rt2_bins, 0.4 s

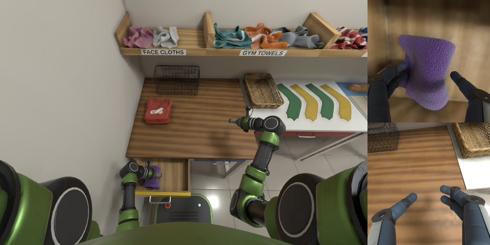R 553 -316 961, 64 -2 -77, -2 -100 0, 46, tips 0 -32 145, 12 31 147, -12 31 147. L 301 207 684, 10 1 -99, -2 -100 -1, 86, tips 0 52 146, 12 -51 147, -12 -51 147. Base. Head 0 57. Camera 102 0 1639, 54 0 -84, 0 -100 0

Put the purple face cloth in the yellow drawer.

0 128 128 128 128 128 128 163 128 128 128 128 128 128 128 128 128 128 127 156 132 128 128 82 128 128 128 128 128 128 128 128 128 128 128 128 128 128
